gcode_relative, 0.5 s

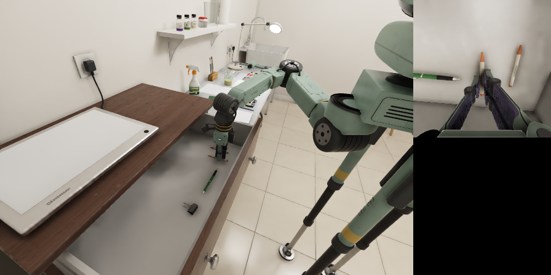R 592 27 30, 0 0 -100, 11 -99 0, 7. Camera 407 608 566, 32 -74 -59, -90 -43 4

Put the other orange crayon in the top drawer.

G91 G1 X-0.1 Y0.1 Z-6.7 A0.0 B0.0 C0.0 S0.0
